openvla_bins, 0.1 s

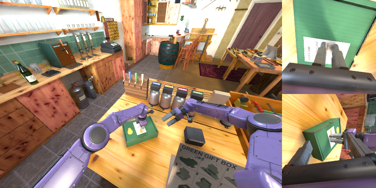R 184 200 678, -80 59 12, -51 -55 -66, 94. L 7 260 756, 0 76 65, 32 61 -72, 19. Base. Camera 766, 0 -78 -62

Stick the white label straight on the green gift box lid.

128 128 128 128 128 128 255 128 125 126 127 128 128 160 128 128 128
